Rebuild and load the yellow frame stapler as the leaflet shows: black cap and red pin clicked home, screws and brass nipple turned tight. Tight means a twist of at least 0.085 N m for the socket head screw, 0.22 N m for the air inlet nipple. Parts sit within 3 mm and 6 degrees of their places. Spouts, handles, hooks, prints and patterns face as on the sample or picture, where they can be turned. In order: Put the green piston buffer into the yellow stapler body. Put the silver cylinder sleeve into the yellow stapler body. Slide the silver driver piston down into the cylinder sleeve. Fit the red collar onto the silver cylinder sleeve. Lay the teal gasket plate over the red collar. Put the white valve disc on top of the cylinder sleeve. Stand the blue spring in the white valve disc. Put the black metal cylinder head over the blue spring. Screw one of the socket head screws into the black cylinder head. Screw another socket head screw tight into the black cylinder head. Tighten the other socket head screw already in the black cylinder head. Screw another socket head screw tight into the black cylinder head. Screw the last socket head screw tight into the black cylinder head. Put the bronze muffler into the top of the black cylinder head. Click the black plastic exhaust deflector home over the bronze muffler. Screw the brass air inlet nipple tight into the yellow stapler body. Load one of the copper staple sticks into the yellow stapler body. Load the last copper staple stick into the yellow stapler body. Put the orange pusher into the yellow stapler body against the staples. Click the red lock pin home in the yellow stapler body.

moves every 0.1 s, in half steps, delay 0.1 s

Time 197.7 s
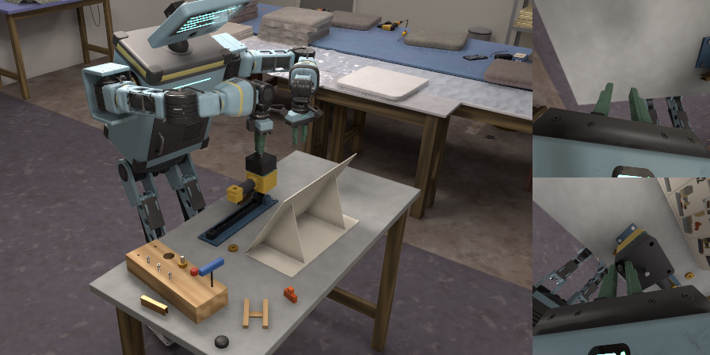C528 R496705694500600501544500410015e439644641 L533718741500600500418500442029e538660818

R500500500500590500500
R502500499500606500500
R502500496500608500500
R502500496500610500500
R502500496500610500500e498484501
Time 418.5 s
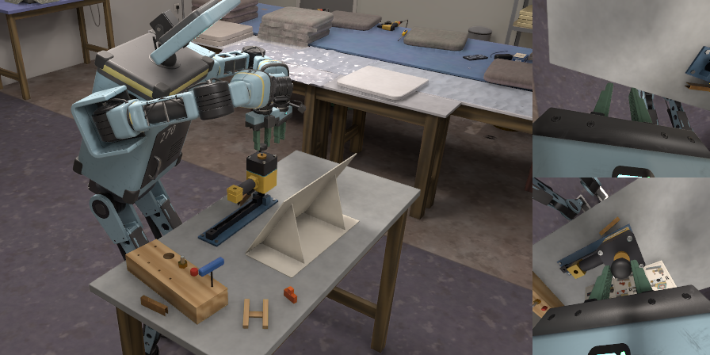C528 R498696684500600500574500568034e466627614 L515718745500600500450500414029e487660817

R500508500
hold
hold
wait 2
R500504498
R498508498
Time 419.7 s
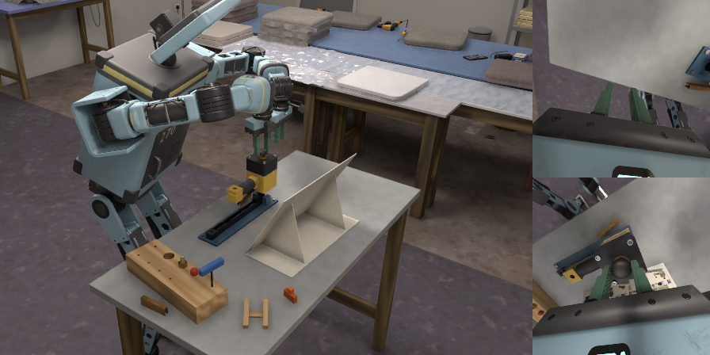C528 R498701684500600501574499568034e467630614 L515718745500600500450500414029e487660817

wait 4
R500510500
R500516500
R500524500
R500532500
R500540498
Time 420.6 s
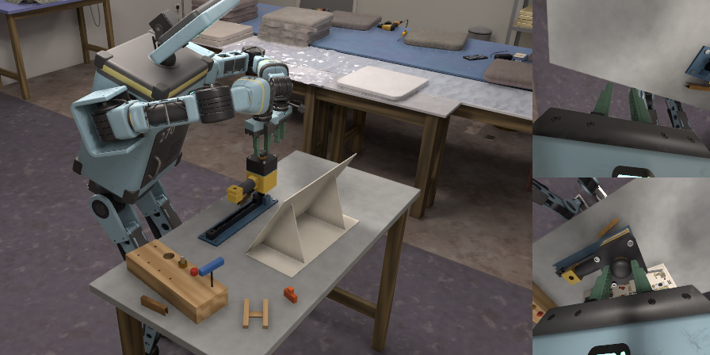C528 R498702684501600501574499568034e467631614 L514718745500600500450500414029e487660817

R500544498
hold
hold
R500536498
hold
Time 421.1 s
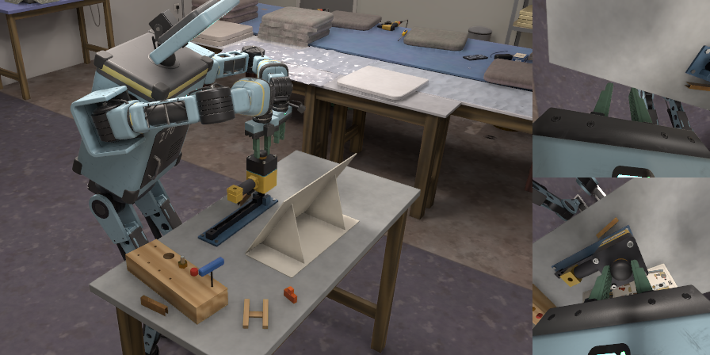C528 R498703684501600501574499567034e468631614 L514718745500600500450500414029e487660817

hold
R500524498
R500514500
R500504500
R500498500
R500496500
hold
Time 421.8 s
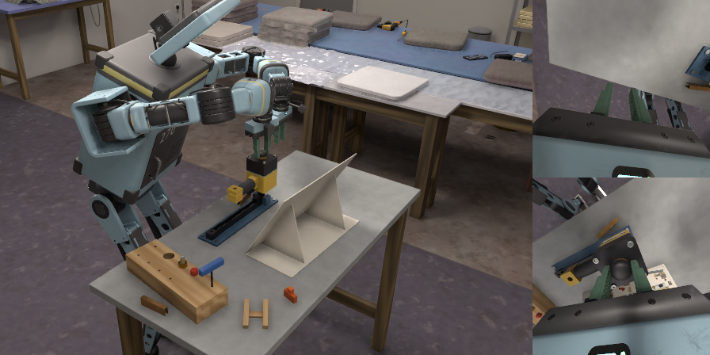C528 R498703684501600501574499568034e468631614 L515718745500600500450500414029e487660817

hold
hold
R500496500500500500512
hold
hold
hold
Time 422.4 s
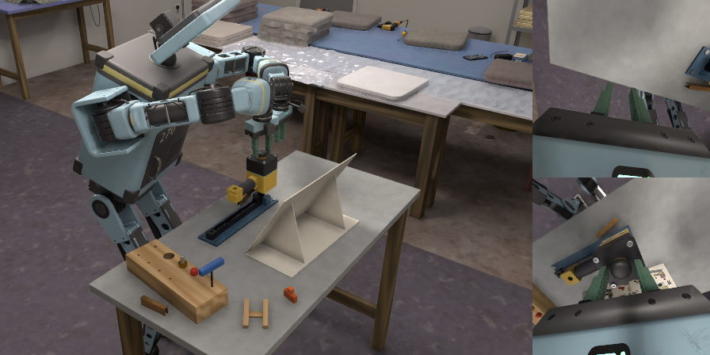C528 R498702684501600501574499568046e467631614 L515718745500600500450500414029e487660817

R500498500
R500480500
R500460498500498500500
R500458492500486500500
R499468480498474500500
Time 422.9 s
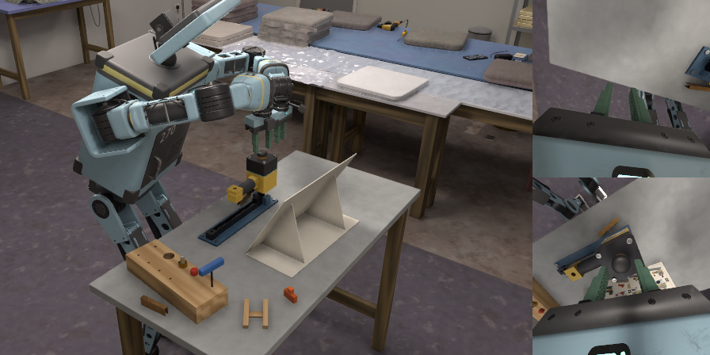C528 R498697684501600501572499569046e467629614 L515718745500600500450500414029e487660817

R500486465500468500500
R501500451500466500500
R499514441500464502500
R499520434500462502500
R501526430498462500500e479514445
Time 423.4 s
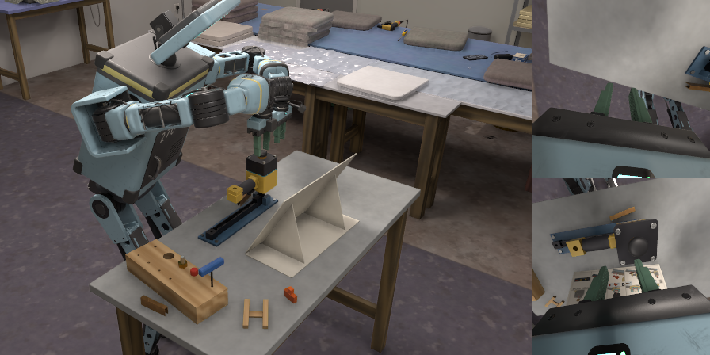C528 R498696672500600501547499588046e464629604 L515718745500600500450500414029e487660817

R500528428498462500500
R502526428500462500500
R500528428500464500500
R500532428500464500500
R501534430500464500500
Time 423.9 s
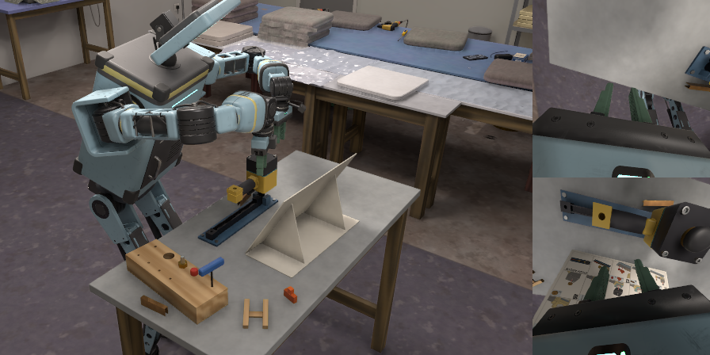C528 R498703652500600501513499599046e457635589 L515718745500600500450500414029e487660817

R501538440498468500500
R500540457498476500500
R501534477500488500500
R500524492500496500500
R500514498
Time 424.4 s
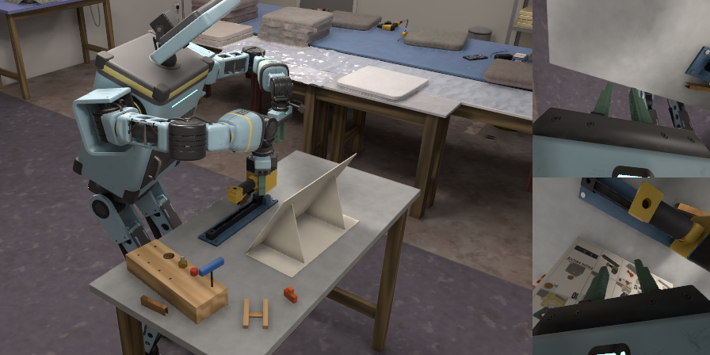C528 R499712640500600501492499600046e452641580 L515718745500600500450500414029e487660817

R500504500
hold
hold
B497498498
B489493491
B478485481
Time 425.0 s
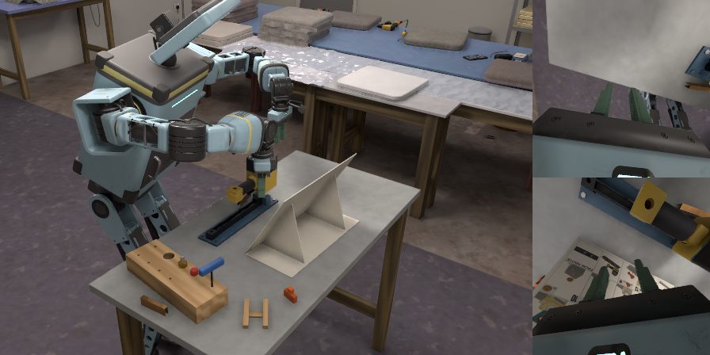C528 R498714640500600500492500600046e451642580 L514719744500600500449500414029e487660817

B468477472
B461472467
B458471465
B460473466
B466477470
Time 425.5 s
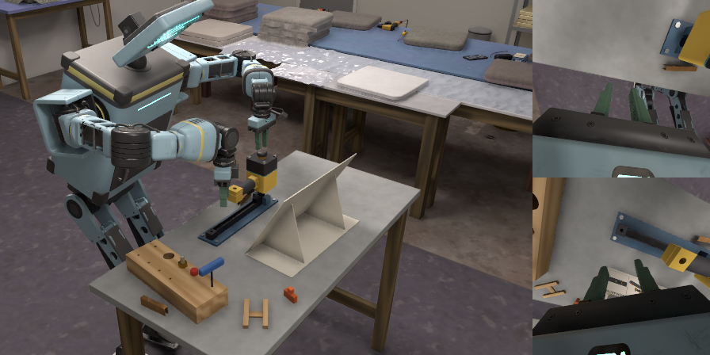C528 R467713624500600500503500600046e418642571 L495718726500600500440500420029e478660803

B475482478
B486490487
hold
hold
hold
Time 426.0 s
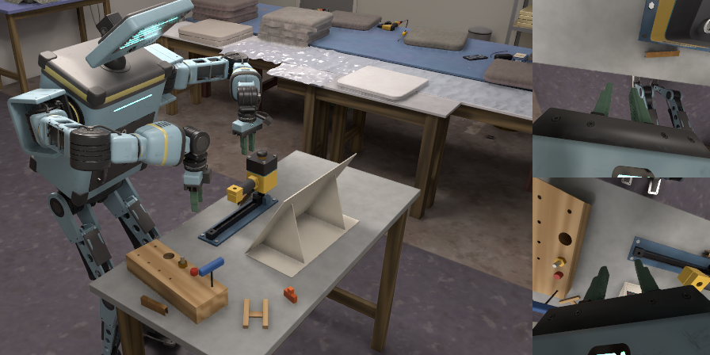C528 R452713617501600500509500600046e395642566 L486718718500600500435500424029e471660793

hold
hold
hold
hold
hold
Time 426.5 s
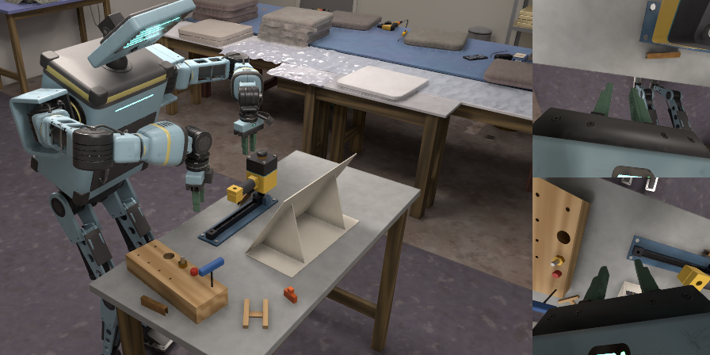C528 R452713618500600500509500600046e396642566 L486718718500600500435500424029e472660794

hold
hold
R498490496500492500489
R498480490500482500500
R495480474500472500500
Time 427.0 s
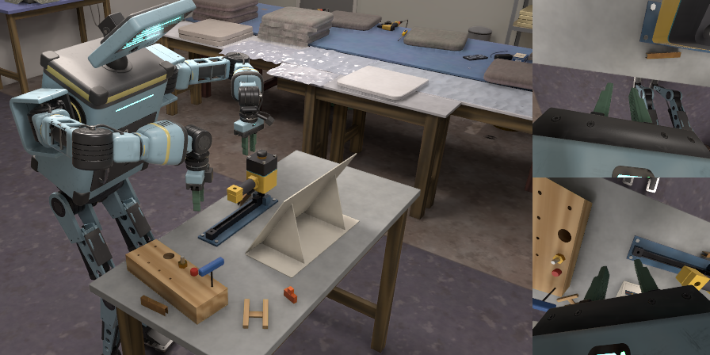C528 R452712617500600500505500600038e396642566 L486718718500600500435500424029e472660794

R493488457500466500500
R491498443500464500500
R491508437500464500500
R489516433501462502500
R488520429500462500500
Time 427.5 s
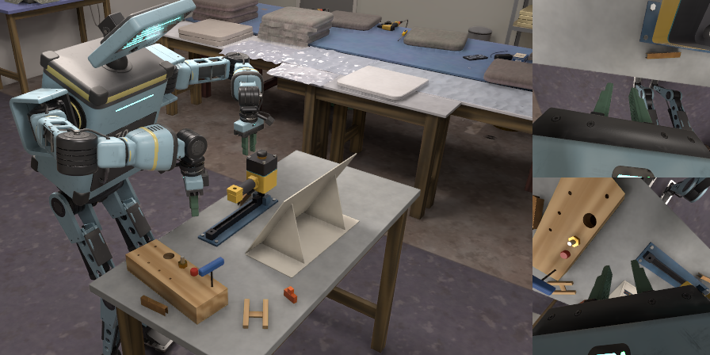C528 R450711603500600500473500596035e388642561 L486718718500600500435500424029e472660794

R487522427500462500500
R487520427500460500500
R488522425500460500500e464510482
R489524429500462500500e470508486
R489528437498466501500
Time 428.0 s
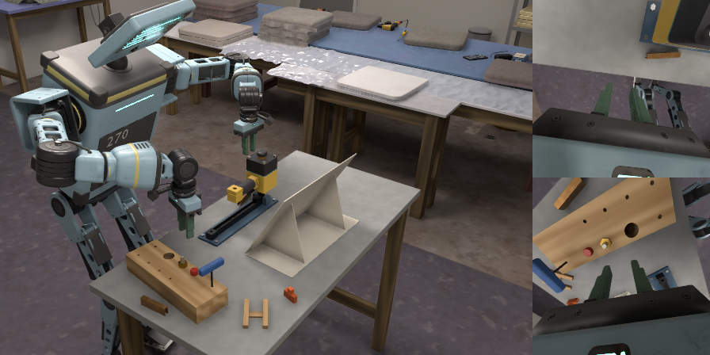C528 R447717583500600501440500580035e377647555 L486718718500600500435500424029e472660794

R491532447498472501500
R495530467500484500500
R499522487500492500500
R499512498
hold
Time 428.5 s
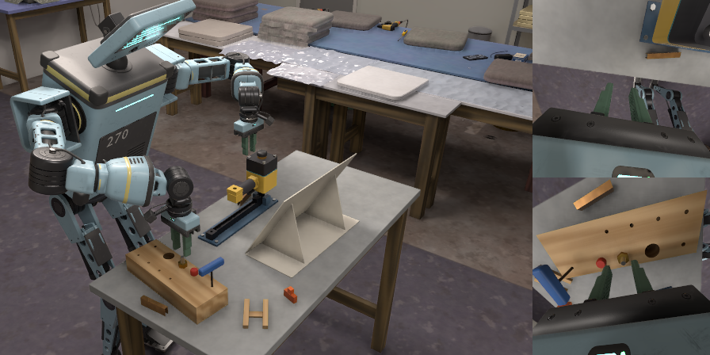C528 R446724574500600500426500568035e373650553 L486718718500600500435500424029e472660794

hold
R500500500
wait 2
R497512503500494500500
R494526507500490500500
R496542506500492500500
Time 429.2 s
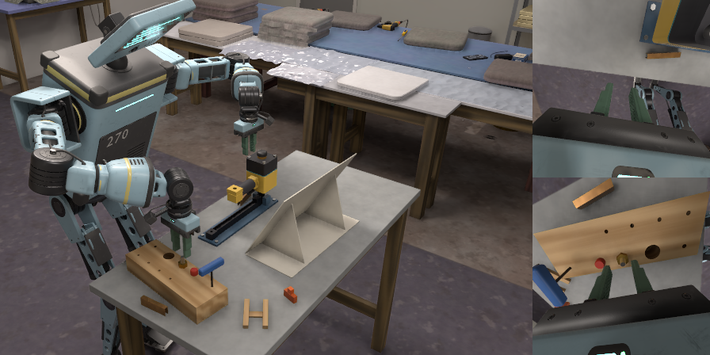C528 R445726575500600500425500566035e373651553 L486718718500600500435500424029e472660794

R499548503
R500542500
R500530500
R500516500
hold
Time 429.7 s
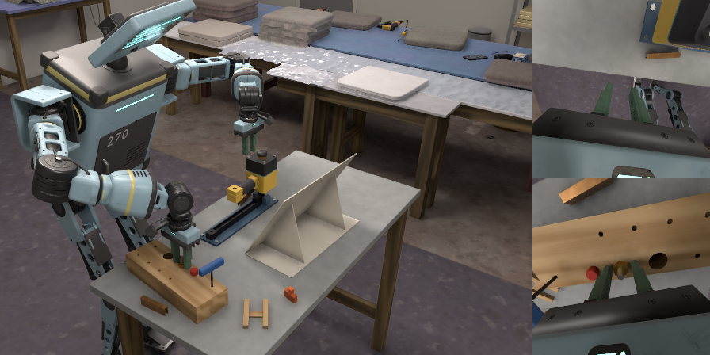C528 R445736575500600500423500564035e374656553 L486718718500600500435500424029e472660794

hold
hold
hold
R500500500500500500478
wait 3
R500488500
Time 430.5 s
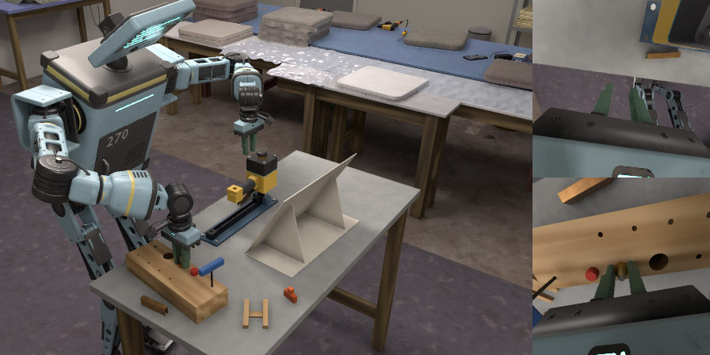C528 R445736575500600500423500564022e374656553 L486718718500600500435500424029e472660794

R500470500
R502458506500494500500
R505456513500486500500e503474501
R512458529500476500500e516474506
R521464550500468500500
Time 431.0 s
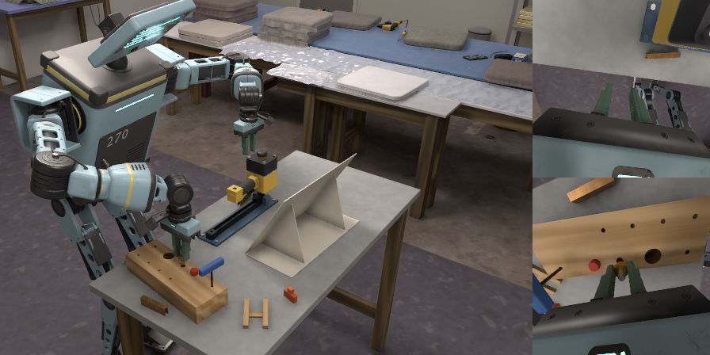C528 R445728576500600500420500560022e374653553 L486718718500600500435500424029e472660794

R527470565500464500500
R532476576500464500500
R534480581500464500500
R535482583500462500500
R536480585502462499500e560488540
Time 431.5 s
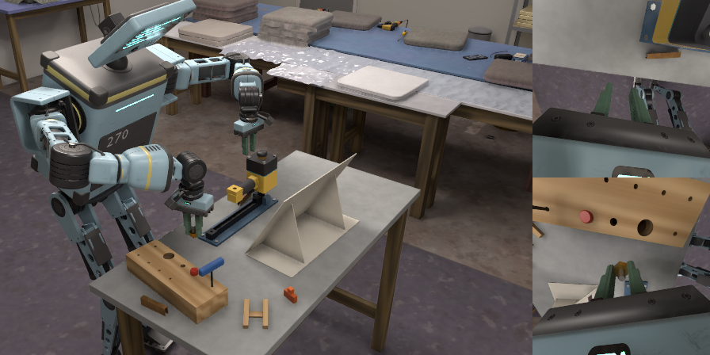C528 R452721594500600500405500531022e385649558 L486718718500600500435500424029e472660794

R536482585502462499500
R535480583500462500500
R533482584500464500500
R535482583500464500500
R536482585502462499500
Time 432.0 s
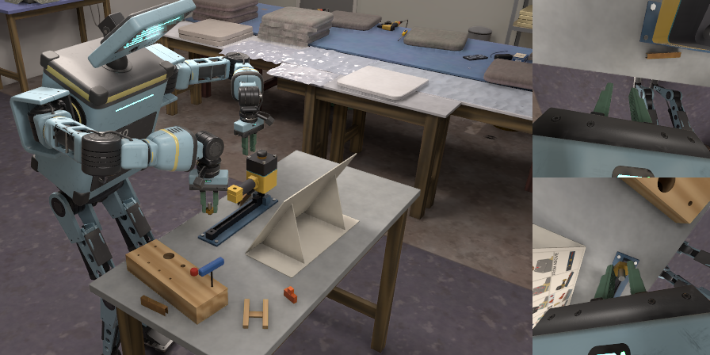C528 R462715617500600500400500495022e401647570 L486718718500600500435500424029e472660794

R535482583502462499500
R533482584499462498500
R533482584499464498500
R534484581500464500500e542492569
R530494570500468500500
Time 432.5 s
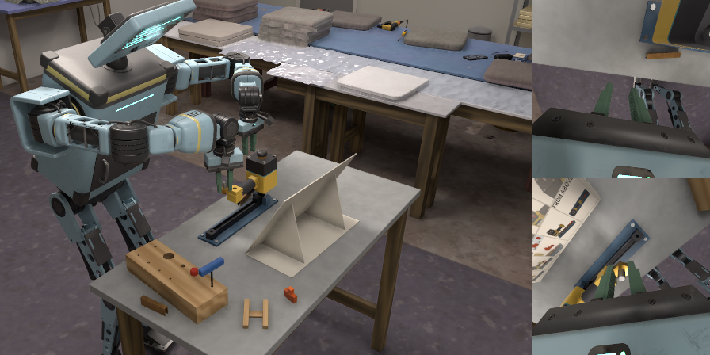C528 R471711640501600500408501461022e415646587 L486718718500600500435500424029e472660794

R523504555500476500500
R516512537501484497500
R508518518501492497500
R502516504500498500500
R500508500
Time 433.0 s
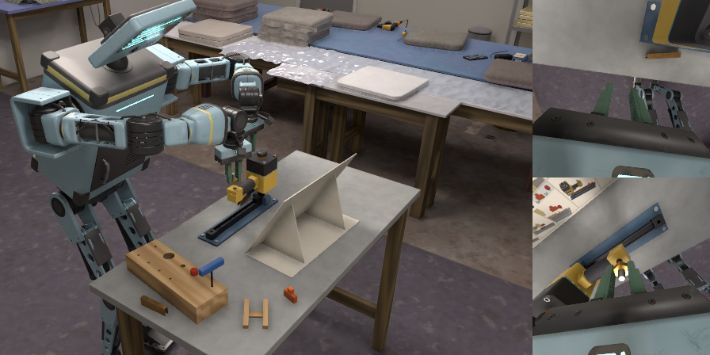C528 R476712653501600500418501443022e421648599 L486718718500600500435500424029e472660794

hold
hold
hold
hold
R502504499
R504510500
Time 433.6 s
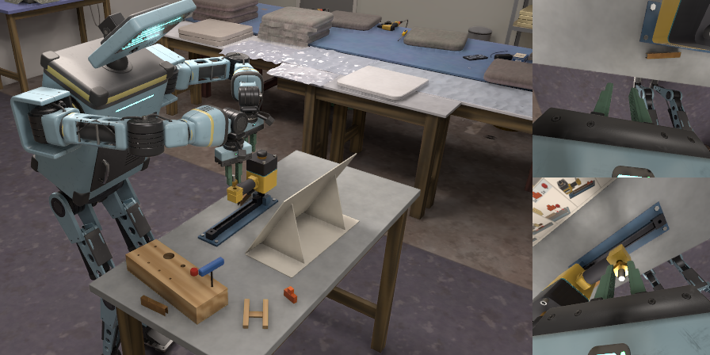C528 R476713653501600500418501443022e421648599 L486718718500600500435500424029e472660794

R504514500498500501500
R504512498
R502510499
R498508501
R498504501
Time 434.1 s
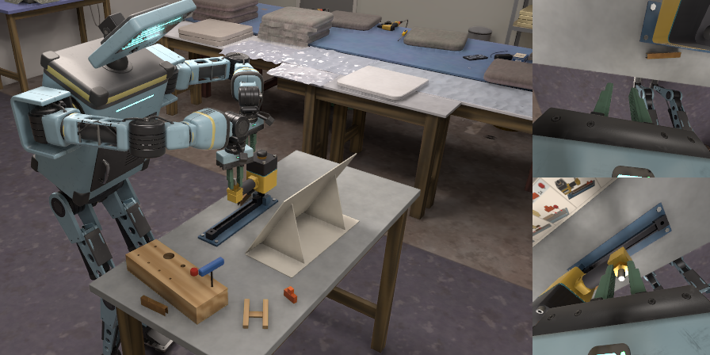C528 R477716653500600499418500443022e422650600 L486718718500600500435500424029e472660794

hold
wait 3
R498504501502542499500
R498504501502586499500
R498504501502602499500
R499504503502602499500
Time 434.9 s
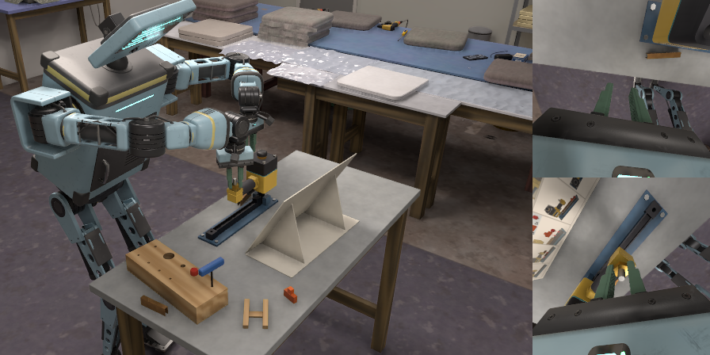C528 R477716653500600500402500480022e422650600 L486718718500600500435500424029e472660794

R499504503501602497500
R499504503501604497500e501492502
R499504503501604497500
R501502502499604498500
R501502502499602498500
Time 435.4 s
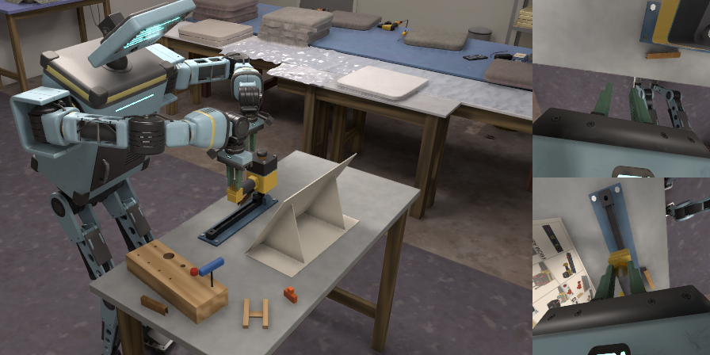C528 R477716653499600500427500568022e422648600 L486718718500600500435500424029e472660794

R501502502498602496500
R503500501498604496500
R503500501499604498500e500484504
R503500501499602498500
R502498499499602498500
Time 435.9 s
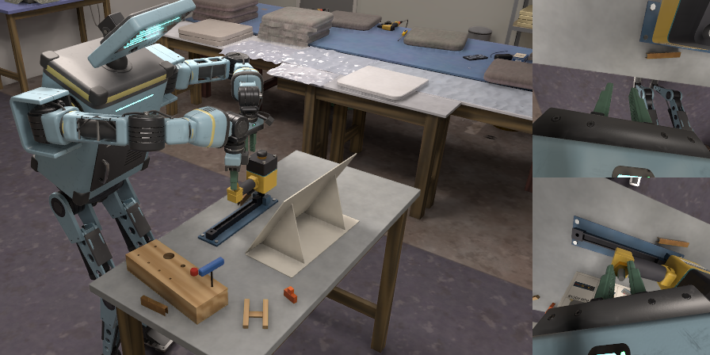C528 R477716654500600501514499599022e422646601 L486718718500600500435500424029e472660794

R502498499497604499500
R502498499497604499500
R501496497497602499500
R501496497497602499500
R501496497497602499500
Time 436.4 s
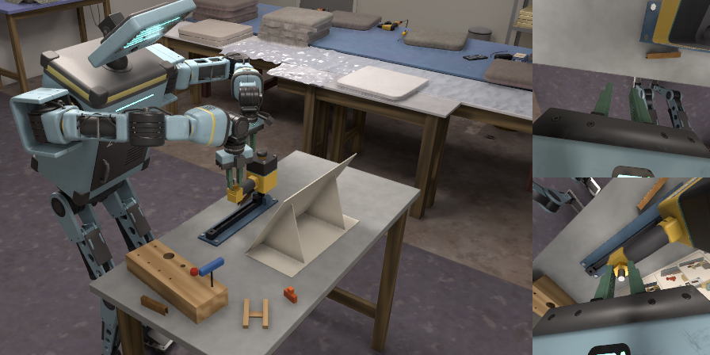C528 R477716654500600501589500545022e422644602 L486718718500600500435500424029e472660794

R501494497497602499500
R501494497497602499500e500476511
R498494496497594499500
R498492496497560499500
hold
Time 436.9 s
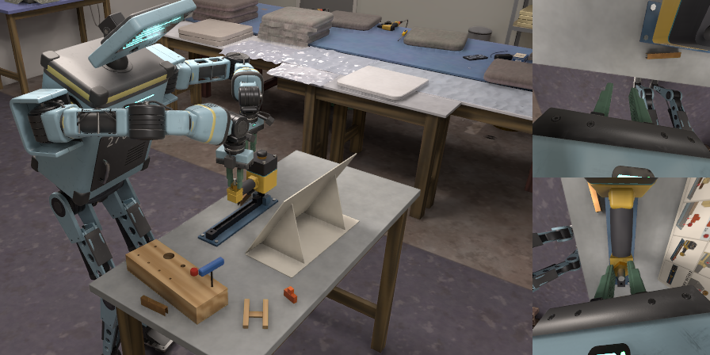C528 R477717654500600501591500458022e422640603 L487718718500600500435500424029e472660794

R498490496498504501500
hold
hold
R498492496498454501510
R497492497498408501500
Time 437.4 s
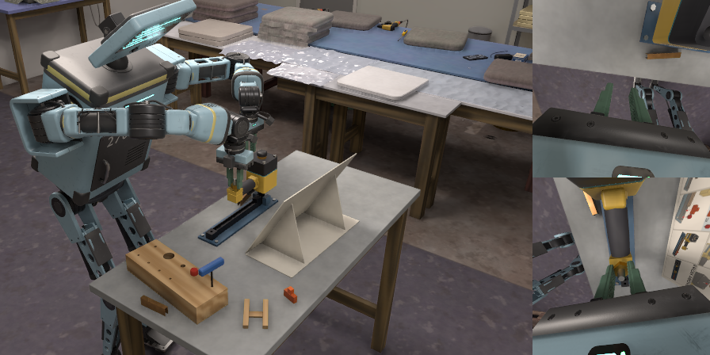C528 R477717654500600501591500458022e422639603 L487718718500600500435500424029e472660794

R497494499498390501500
R498502501498388501500
R502504499498390501500
R500502500500390500500
R500502500500390500500
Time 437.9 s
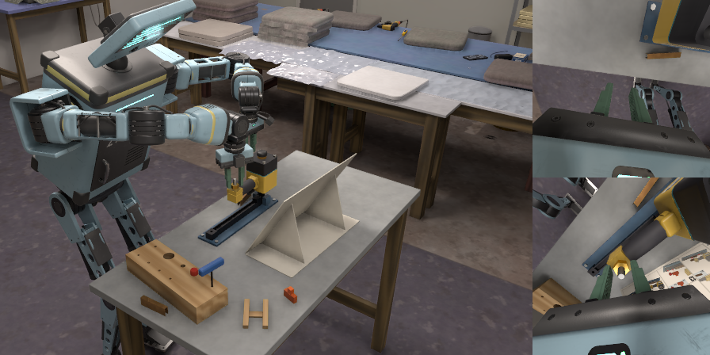C528 R477716654500600500583500555032e422643602 L486718718500600500435500424029e472660794

R500500500500390500500
R500502500500390500500
R500502500498390501500
R500500500498392501500
R500500500501392502500
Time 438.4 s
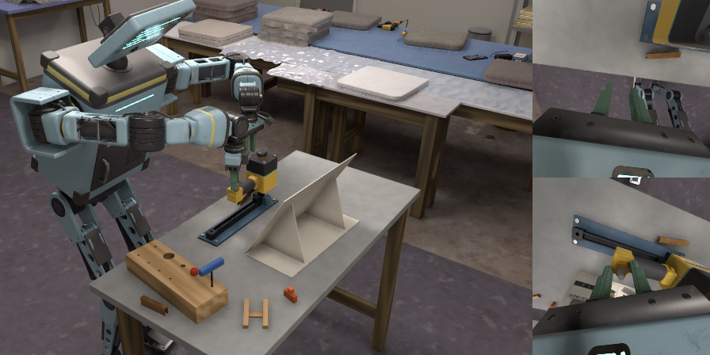C528 R477716654501600500495501600032e422646601 L486718718500600500435500424029e472660794

R500502500501390502500e499504498
R500502500500390500500
R500500500500390500500
R500502500500390500500
R500502500500390500500
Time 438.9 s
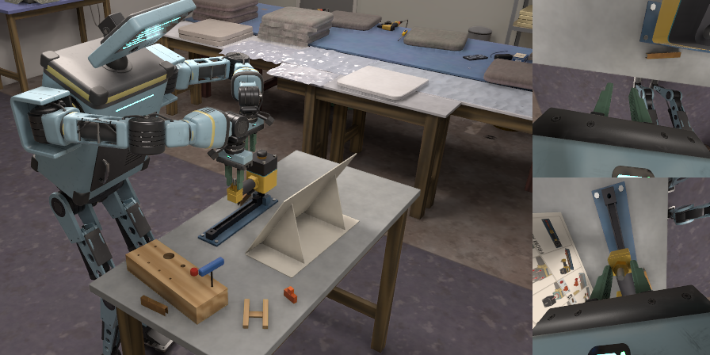C528 R477716654500600500412500547032e422648600 L486718718500600500435500424029e472660794

R500502500501390502500
R500502500499392503500
R500500500500392500500
R501500502500390500500
R500502500500390500500
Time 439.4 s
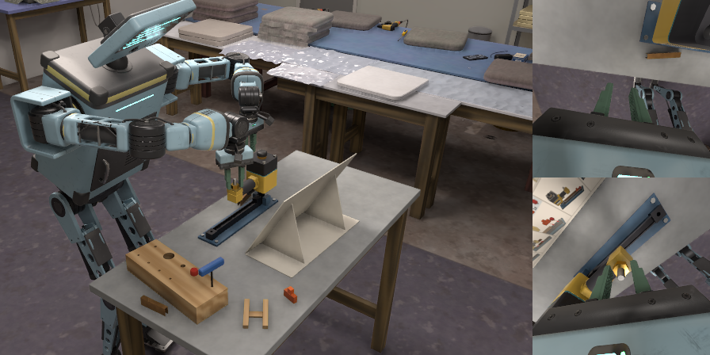C528 R477717654500600500414500449032e422651600 L486718718500600500435500424029e472660794

R500502500500390500500
R500502500500390500500e501498502
R500500500499390503500
R500500500498392501500
R498504501500392500500
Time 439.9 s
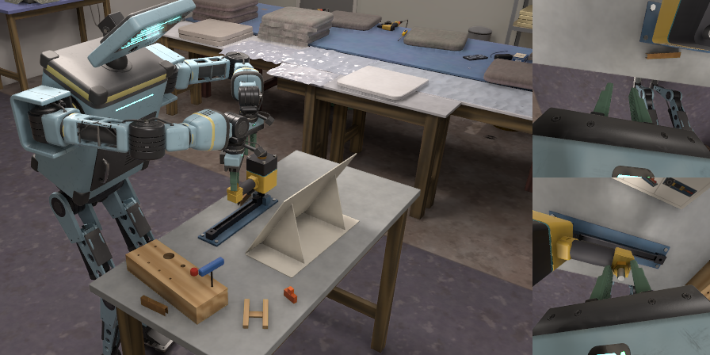C528 R477717654500600500500500400032e422651600 L486718718500600500435500424029e472660794

R500502500501398502500
R500500500501436502500
R500498500500476500500
hold
R500500500
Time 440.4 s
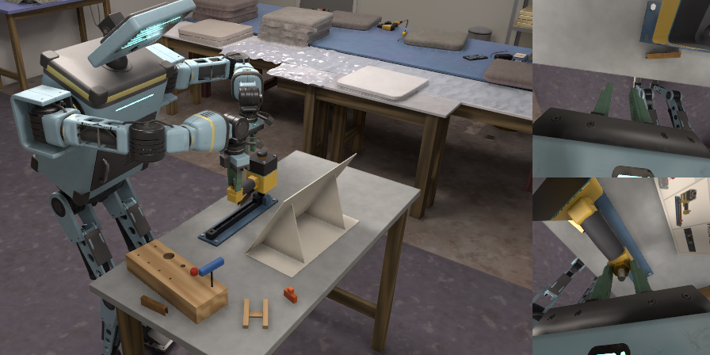C528 R477717654500600500557500418032e422653600 L486718718500600500435500424029e472660794

R500500500500508500468
R500500500500546500500
R500500500500588500500
R501500502499606498500
R501500502499610498500
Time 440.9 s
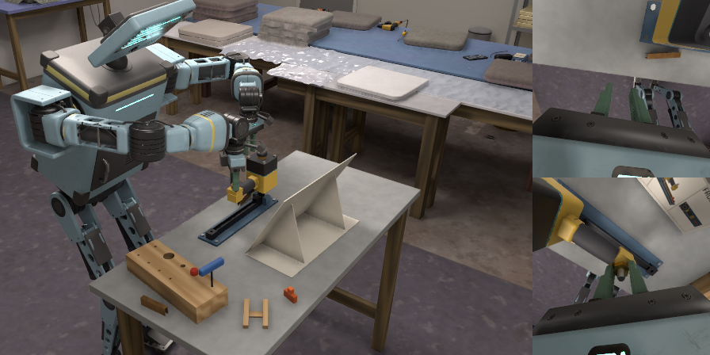C528 R477717654500600500516500401025e422653600 L486718718500600500435500424029e472660794

R500500500500610500500
R500500500500608500500e501490502
R500500500499610498500
R500500500499610498500
R500500500499610498500
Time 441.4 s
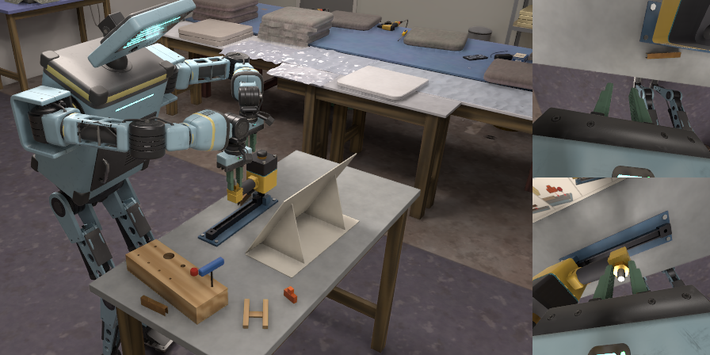C528 R477717654500600500423500436025e422651600 L486718718500600500435500424029e472660794

R500500500499610498500
R500498500499610498500
R500498500499610498500
R500498500499610498500
R500498500499608498500e501486502
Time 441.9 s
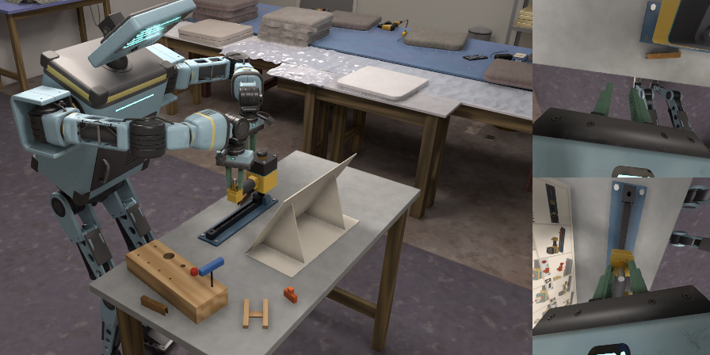C528 R477717654500600500406500533025e422650600 L486718718500600500435500424029e472660794

R500498500499608498500
R498498501497610499500
R498498501497610499500
R498498501499610498500
R498498501497610499500
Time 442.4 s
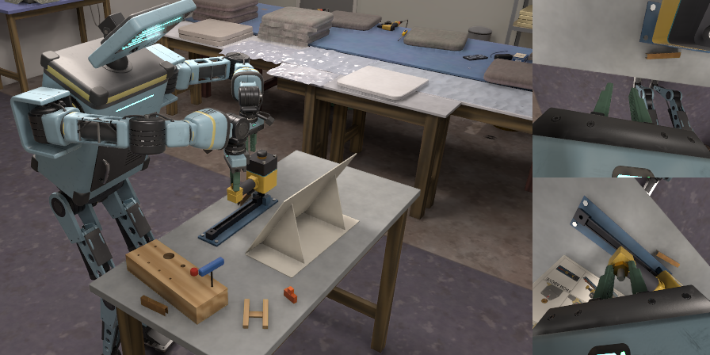C528 R477717654500600501479499598025e422648601 L486718718500600500435500424029e472660794

R498498501497610499500
R498498501497610499500
R498498501497610499500e500482506
R499498503497610499500
R499498503500610500500
